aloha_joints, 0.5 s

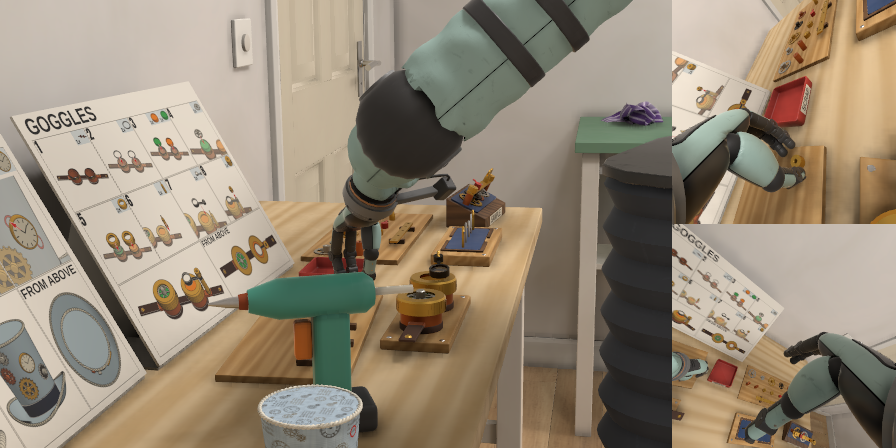R joints 123 43 -92 116 -124 89 -105, 405 1 406, 0 0 -100, 100 0 0, 81, tips 13 -10 103, 18 89 104, 3 90 105. L joints 39 35 -62 92 40 -61 63, 473 97 29, 0 0 -100, -92 39 0, 23, tips 13 -21 104, 20 -57 105, 6 -57 105. Torso joints 362. Camera -214 1082 374, 57 -79 -22, -81 -58 -3
[0.678, 0.620, -1.077, 1.603, 0.692, -1.061, 1.102, 0.29, 0.013, -0.021, 0.104, 0.020, -0.057, 0.105, 0.006, -0.057, 0.105, 2.149, 0.755, -1.610, 2.030, -2.166, 1.551, -1.826, 1.00, 0.013, -0.010, 0.103, 0.018, 0.089, 0.104, 0.003, 0.090, 0.105, 0.362]

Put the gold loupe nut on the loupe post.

[0.670, 0.608, -1.082, 1.577, 0.672, -1.037, 1.094, 0.27, 0.013, -0.022, 0.104, 0.020, -0.056, 0.105, 0.006, -0.055, 0.105, 2.149, 0.755, -1.610, 2.030, -2.166, 1.551, -1.826, 1.00, 0.013, -0.010, 0.103, 0.018, 0.089, 0.104, 0.003, 0.090, 0.105, 0.362]
